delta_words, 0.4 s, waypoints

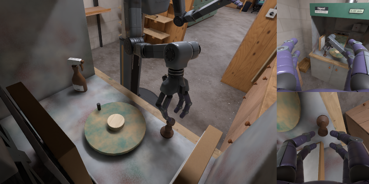R 188 494 407, 11 95 -29, 93 0 36, 43, tips 22 -31 176, 22 31 176, -22 31 176, -22 -31 176. L 466 116 897, -37 7 -93, -93 -5 36, 151, tips 22 88 176, 22 -88 176, -22 -88 176, -22 88 176. Camera 641, 5 68 74, 100 -7 0

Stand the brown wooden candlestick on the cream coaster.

R down 20 near 1 tipaway 0 open 1t500500500i500500500m500500500r500500500 L right 0
